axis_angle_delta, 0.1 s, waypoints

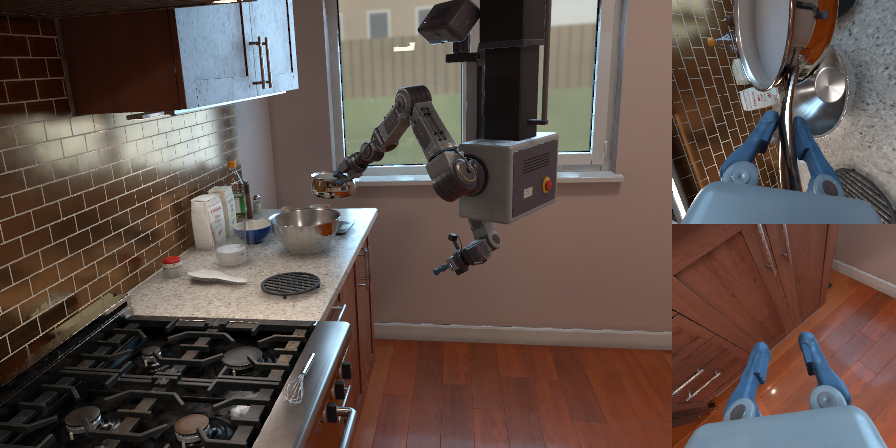R 330 -144 825, 84 2 -54, 3 -100 1, 32. L 564 116 1184, 83 4 -55, -55 18 -82, 12. Base. Camera -769 1484 1548, 68 -68 -27, -72 -69 -6

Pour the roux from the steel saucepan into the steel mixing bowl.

right position: 0.1 0.2 0.0; rotation: 0.35 -0.90 0.24 0.5
left position: 0.1 0.1 0.4; rotation: -0.56 -0.83 0.03 2.6; gripper: 0.0
base: 0.0 -0.1 -0.1
